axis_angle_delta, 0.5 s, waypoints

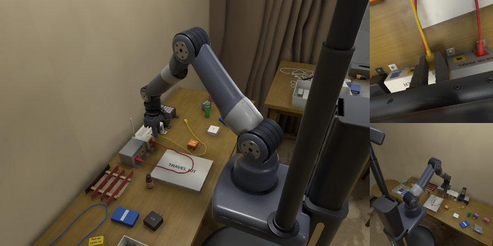R 537 -140 112, -1 0 -100, 0 100 0, 14. Base. Camera -10 667 894, 35 -72 -60, -91 -41 -4

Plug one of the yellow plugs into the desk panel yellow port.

position: 1.4 5.9 -6.9; rotation: 0.73 -0.68 0.11 0.2; gripper: 0.0
base: 0.0 0.0 0.0
